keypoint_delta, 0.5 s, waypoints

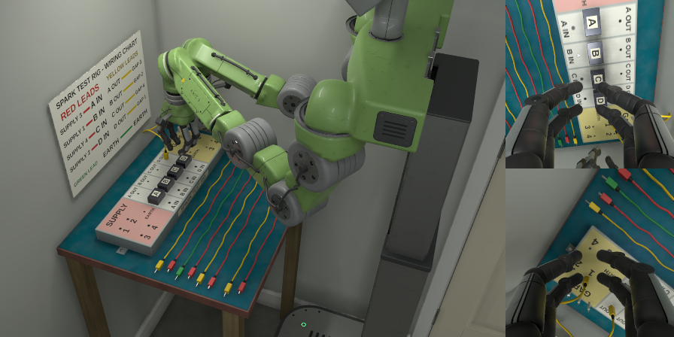R -123 967 1384, 8 99 12, 30 9 -95, 18, tips 18 -17 146, 18 17 146, -18 18 147, -18 -18 147. L -192 937 1217, -3 100 -3, -87 -1 50, 19, tips 18 17 146, 18 -17 146, -18 -18 146, -18 18 147. Base. Camera 1092, 1 64 77, 100 -2 0

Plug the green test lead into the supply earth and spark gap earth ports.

R556521470527470564562474575t500500500i500501500m500501500r500500500 L519535367462481419473478419t500500500i500500500m500499500r500500500 B500500500
